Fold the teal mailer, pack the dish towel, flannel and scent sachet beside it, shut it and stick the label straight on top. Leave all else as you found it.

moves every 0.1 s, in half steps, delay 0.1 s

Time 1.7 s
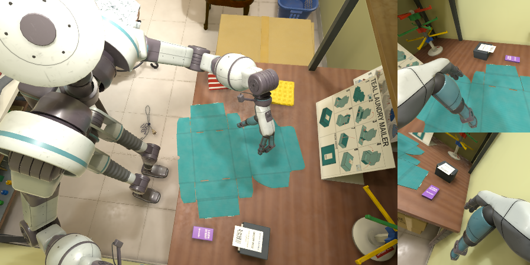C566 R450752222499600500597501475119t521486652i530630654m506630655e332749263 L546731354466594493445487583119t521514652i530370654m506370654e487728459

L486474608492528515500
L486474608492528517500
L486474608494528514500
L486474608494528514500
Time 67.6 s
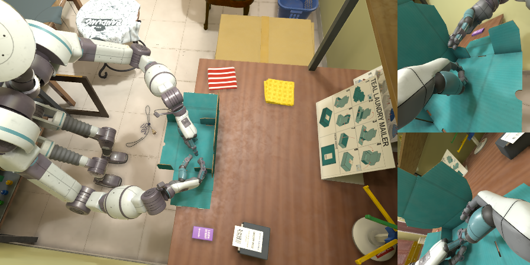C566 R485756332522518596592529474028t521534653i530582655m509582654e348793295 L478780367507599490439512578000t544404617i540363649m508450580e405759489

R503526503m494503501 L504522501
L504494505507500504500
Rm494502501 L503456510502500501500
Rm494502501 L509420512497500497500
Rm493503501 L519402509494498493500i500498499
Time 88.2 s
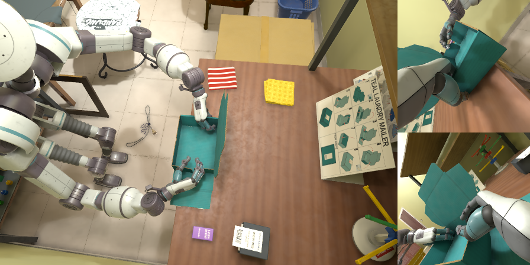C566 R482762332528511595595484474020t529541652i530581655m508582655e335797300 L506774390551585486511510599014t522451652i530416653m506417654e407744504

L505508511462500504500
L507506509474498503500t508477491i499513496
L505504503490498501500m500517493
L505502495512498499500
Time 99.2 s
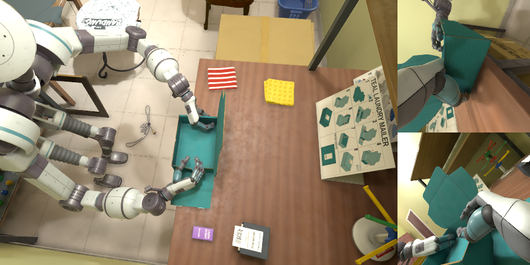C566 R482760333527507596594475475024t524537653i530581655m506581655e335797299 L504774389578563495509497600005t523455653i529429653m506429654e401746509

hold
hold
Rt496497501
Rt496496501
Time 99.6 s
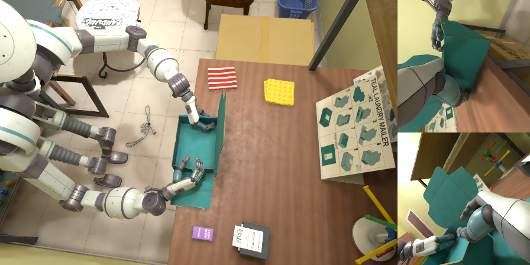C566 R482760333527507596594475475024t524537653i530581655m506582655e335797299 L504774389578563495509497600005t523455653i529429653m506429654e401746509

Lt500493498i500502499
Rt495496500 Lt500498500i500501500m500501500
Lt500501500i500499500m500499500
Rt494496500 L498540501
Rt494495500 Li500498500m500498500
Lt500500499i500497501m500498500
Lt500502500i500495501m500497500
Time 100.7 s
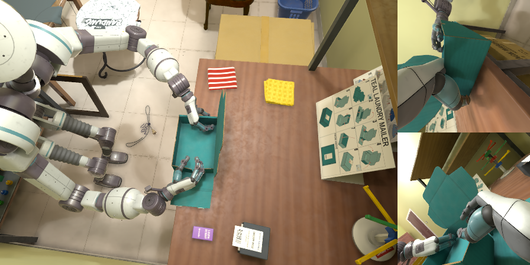C566 R482760333527508596594475475026t522536653i530581655m506582655e335797298 L504774389578562494510497599032t522469653i529416653m506416654e400746509

Rt494494500 Lt499508500i502475500m500491500
Li502482500
Rt495494500
Li502494501
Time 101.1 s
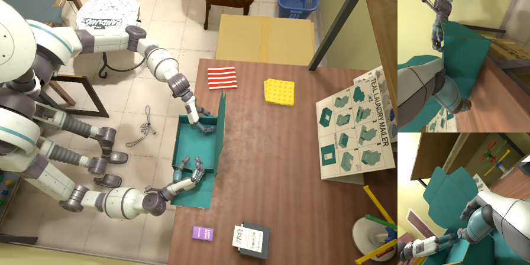C566 R482759333527508596594475476026t521535653i530581655m506582655e335797298 L504774389578562494510498599055t521477653i529396654m506407654e400746509

Li502497501
Rt495493501 Li502499501
Li502500501
L501536502i502502501
L500514500505500480500i502503501
L499484498507500481500i502504501
L501452496506498490500i502506501
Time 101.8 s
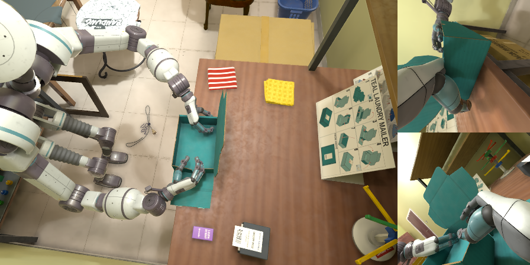C566 R482760333527508596594476476028t521533653i530581655m506582655e335797298 L504773389579561494510496599054t521477653i530398655m506407654e401746509

L503420497505498503500i500505500
Rt495496500 L508402498505498519500i499505499
L508402498505498528500
Rt495497500 L506434498504500522500
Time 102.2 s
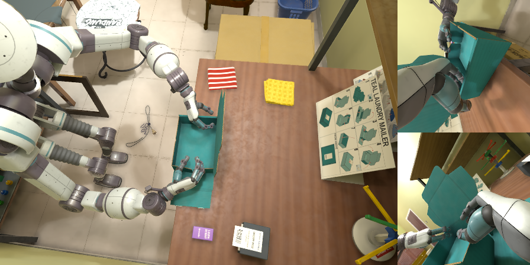C566 R482760333527508596594476475029t521532654i530581655m506582655e335797298 L504757389574567498509493599050t521477653i531405655m506407654e409737507

L501476498501500510500i499501500
Rt495498500
hold
hold
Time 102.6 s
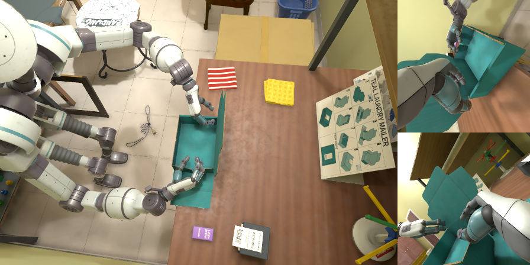C566 R482760333527508596594476475028t521533654i530581655m506582655e335797298 L504751388570572498510493599050t521477653i530407655m506407654e411735506

Rt495498499
L498502501
L497500503
hold
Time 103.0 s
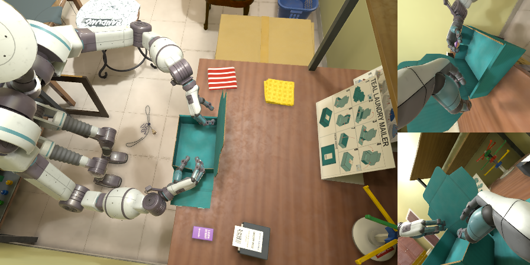C566 R482760333527508596594476475026t522535653i530581655m506582655e335797298 L504751388570572498510493599050t521477653i530407655m506407654e411735506

hold
hold
R501508502502500499500 L492502486499492511500t500498500i500502500m500502500
R501508504502500501500t495496500 L484500471496484522500t500494500i500506500m500506500
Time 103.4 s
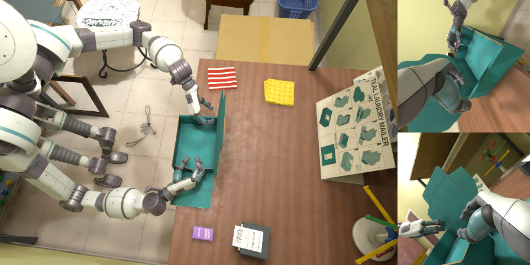C566 R482760333527508596594476475026t522535653i530581655m506582655e335797298 L504751389569572499509493599050t521477653i530407655m506407654e412735505

R501510504501500504500 L480500464493478529500t500491500i500509500m500509500
R501510504501500504500 L480500466493478529500t500489500i500510500m500510500
L481500468493478529500t501493499i500505499m500502499
R499508504502500501500t495496501 L481498468493480527500t500501500i500501500m500501500
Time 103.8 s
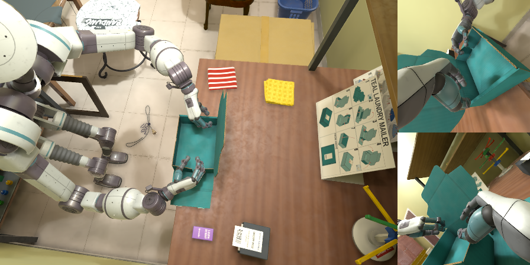C566 R482760333527508596595479475027t521535653i530581655m506582655e335796297 L499751383556583503497498600032t521468653i530416655m506416654e416737499

R499508504501500504500 L481500468493480527500t500501500i500502500m500502500
R499508504502500506500t496496501 L480500466493480529500t500498500i500501500m500501500
R501508504 L481500468493478529500t501484496i500510497m500504498
R501506504503500503500 L481500468495478526500t500498500i500501500m500502500
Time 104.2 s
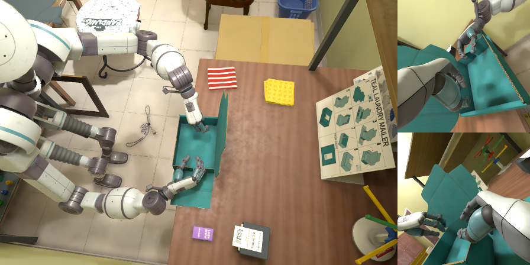C566 R483760334526509596595483476028t520534654i530581655m506582655e335796296 L494751375535594506480501598026t522465653i529419654m506418654e421739490

R499506504501500504500t498497500 L481502468495480526500t500498500i500502500m500501500
R499504504502500506500t498498499 L481506470493480527500t501492498i500505499m500504500
R499492504t499498499m500499499 L484528473494482524500t500503501i500498501m500499501
R501478504501500504500t500499499 L488556480497486518500t499506502m500499501
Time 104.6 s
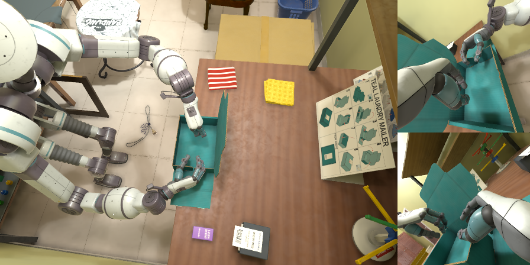C566 R483760334526509596596486475029t519532653i530581655m506582655e335796295 L489752369516599505466501594012t522456651i529426653m506422653e423741483

R501460502t502501500 L493582489498494509500
R500452500t503503500 L495590497499498502500
R500466500m500500501 L498562501
R500486500
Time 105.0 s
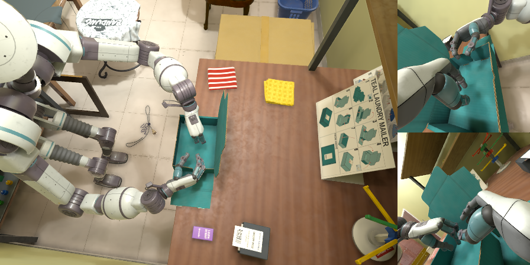C566 R483752335526509596596487475028t520533653i530581655m506581654e338794292 L487769367509599505461499592023t521464654i530420655m506420654e418748482

hold
R500500500 L500500500
hold
hold
R499500502
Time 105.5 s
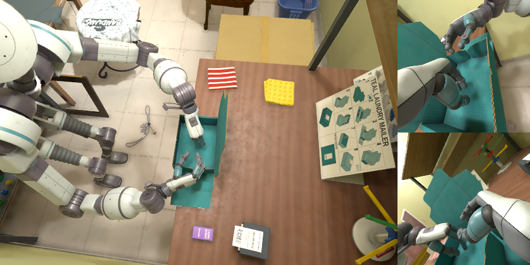C566 R483752335526509596596487475027t521534653i530581655m506581655e338794292 L487770367510599504462500592023t521464654i530420655m506420654e418749482

R499498502 L499498502
hold
hold
hold
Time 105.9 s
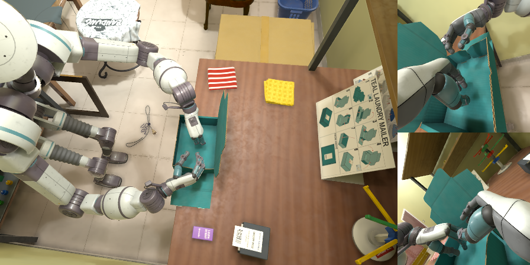C566 R483751335526509596596487475027t521534653i530581655m506581655e338794292 L487769367510599504462500592023t521464654i530420655m506420654e418748482

R488502456495498495500t500499500i500502500m500502500 L501514498
R476504411487498491500t500495500i500505500m500505500 L501528498
R470504384485498490500t500492500i500508500m500508500 L499538498
R469506388483498490500t500490500i500510500m500510500 L501536498
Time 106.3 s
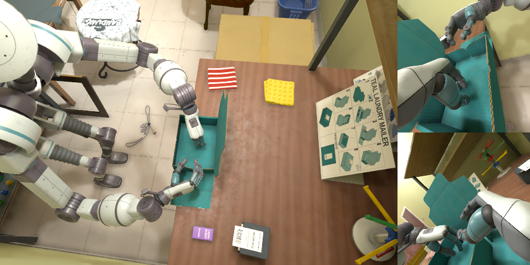C566 R479752321526515596595480477037t521529653i530586655m506586655e334792284 L487774367510599504462500592023t521464654i530420655m506420654e417750482

R465512404478496487500t500489500i500511500m500511500 L502530499
R460518422472494483500t500489500i500511500m500511500 L501528502501500502500
R460526445470494481500t501489500i500511500m500511500 L501530502
R461530465468494480500t501489500i500511500m500511500 Li501498501
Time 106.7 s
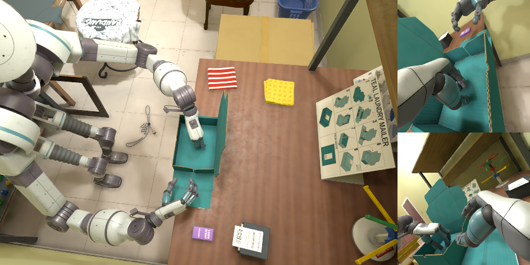C566 R470755304526529592593466485064t521516653i530601655m506601655e328788275 L487775366510599504462500592023t521464653i529421654m506420654e417751482

R461532478468492480500t500489500i500510500m500511500 Lt501500500
R461530478468492480500t500489500i500510500m500510500 Li501497501
R461532478466494480500t500489500i500510500m500510500
R460532476466494480500t500489500i500511500m500510500
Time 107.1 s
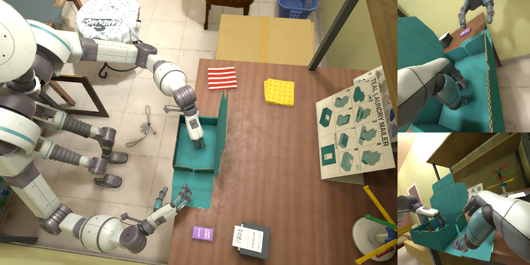C566 R461762299527546584587450499092t521502653i530614655m506614655e321788273 L487775366510599503461501592023t521464653i530421654m506420654e417751482

R459532478468492480500t500489500i500510500m500511500 Li501496501
R461530478468492480500t500489499i500507500m500511499
R459532478468494480500t500492498i500508498m500509499 Lt501500500
R460532476468494480500t500496499 Li500496501
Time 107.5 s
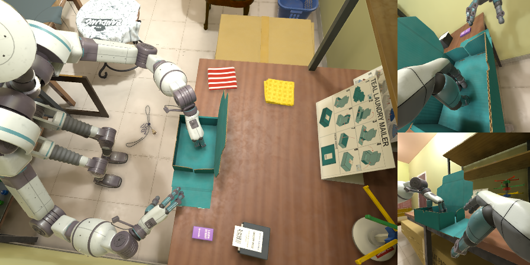C566 R454768294531559574579441514117t521489653i530626655m506627655e315787272 L487775367510599503461500592023t521464653i530421654m506420654e417751482

R459534478468492480500i500503499
R459532478466494480500 Li500495501
R459534478466494480500
R459534478468494482500
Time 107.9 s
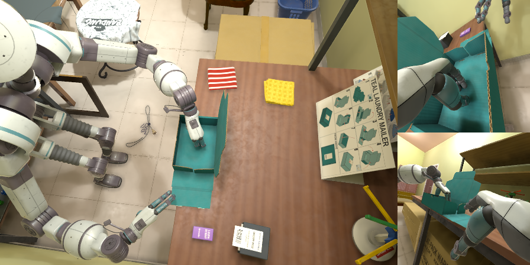C566 R443776288540571558567434535119t521486652i530629654m506630654e303786272 L487775367509599504462500592023t521464653i530421654m506420654e417751482

R459540478468494482500
R462548481470496481500 Li501495502
R476576490481500484500e465518547 Lt502501500
R495602497495506489500
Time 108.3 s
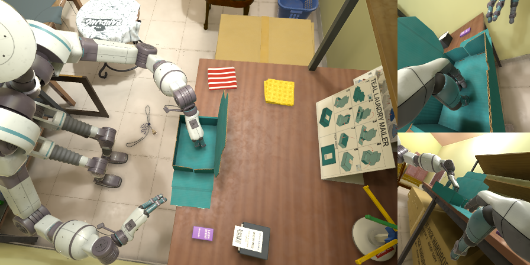C566 R436786284549575544557434549119t521486652i530630654m506630654e294787276 L487775367510599503462501592023t521464653i530421654m506420654e416751482

R514606505504508493500 Li501494502
R529590507505508495500
R550552507 Li500493502
R560522508
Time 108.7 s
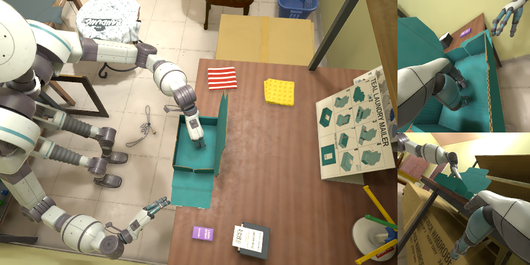C566 R439803285554572544556430545119t521486652i530630654m506630654e295792287 L488775366510599503462501592024t521465653i530421654m506420654e416751482

R545502504
Li500492502
Lt502500501
R502502499
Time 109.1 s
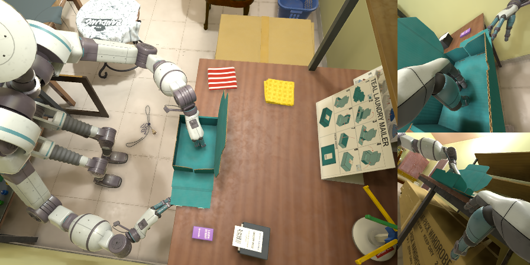C566 R446804286554572544556430545119t521486652i530630654m506630654e302793287 L487775366510599503462501592024t521464653i530421654m506420654e416751482

Lt502500501i501491502
hold
R504504499
R506506498
Rm500500501
Li501491502
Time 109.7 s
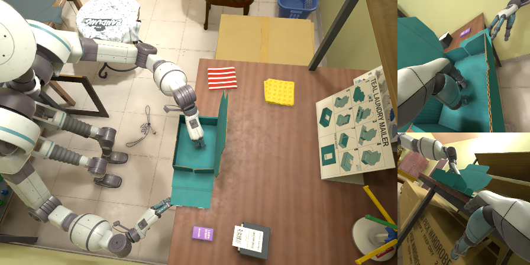C566 R446804286554572544556430545119t521486652i530630654m506630654e302793287 L487775367510599503462501592023t521464653i530420654m506420654e416751482

Lt502502501
hold
R504486501t500503501i500497501m500497500
R505456503502500499500t500506501i500493501m500493499
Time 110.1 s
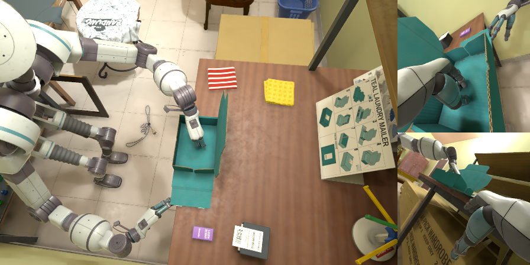C566 R446803286554572544556430545119t521487652i530629654m506629655e302793287 L487775367510599503462500592023t522463654i530420655m506420654e417751482

R507432504t500509501i500490501m500491499
R508424506502498499500t500510501i500490500m500490500 Lt501503500
R509424512502496499500t500510500i500491499m499490500
R509426516504494499500t500510500i500490500m499490500 Li500490502
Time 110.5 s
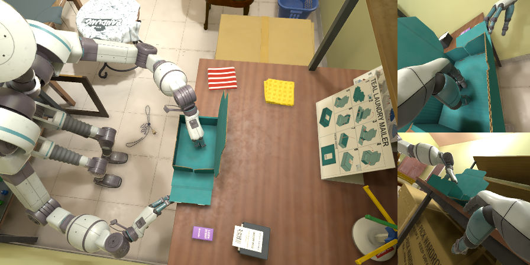C566 R447788287555571545555429545095t521500654i530615655m506615655e303791282 L487775367510599503462501592023t521464653i530421654m506420654e416751482

R512428522504494499500t500510500i500490500m500490500
R517430524501492498500t500510500i500490500m500491500
R528438527501490498500t500510500i500490500m500491500
R541448530503490497500t500509500i500490500m500490500
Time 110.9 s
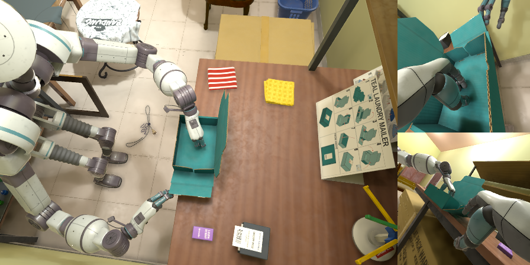C566 R450773293553569549551428547069t521512654i530602655m506602655e309790277 L487775367510599503462501592023t521464653i530421654m506420654e416751482

R551456536503488497500t500509500i500495500m500495500
R556458537503488497500t500502500i500496500m500496500 Li501489502
R560462535504490499500t500502500 Lt502503501
R563468534504492499500t500499500m500499500e578496504
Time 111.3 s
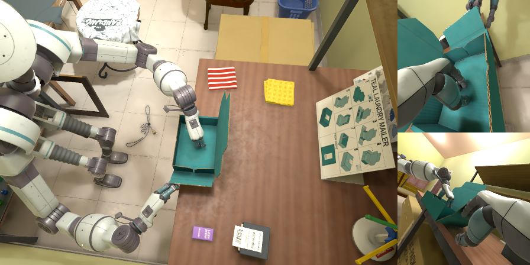C566 R461763300550567555546426549056t521518654i530594655m506595655e323788274 L487775367510599503462501592023t521464653i530420654m506420654e416751482

R568476535503492497500t500506499i500497499m500498499
R570480537503494497500t501511498i500494499m500496499
R570484535501494496500t501513498i500493499m500495499 Li500489503
R567486531498496492500t500498501i500505501m500501501
